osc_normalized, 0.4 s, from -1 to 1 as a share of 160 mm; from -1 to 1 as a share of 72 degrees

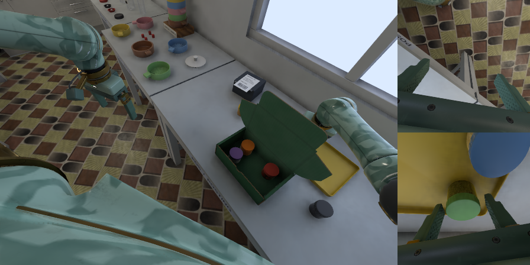R 667 -196 41, 34 -5 -94, 14 99 0, 69. L 328 419 219, 0 0 -100, 0 100 0, 110. Base. Camera 118 32 602, 52 25 -82, 44 -90 0

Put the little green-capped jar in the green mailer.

[0.002, -0.004, -0.003, 0.000, 0.000, 0.000, 0.26, 0.000, 0.000, 0.000, 0.000, 0.000, 0.000, -1.00, 0.000, 0.000, 0.000]
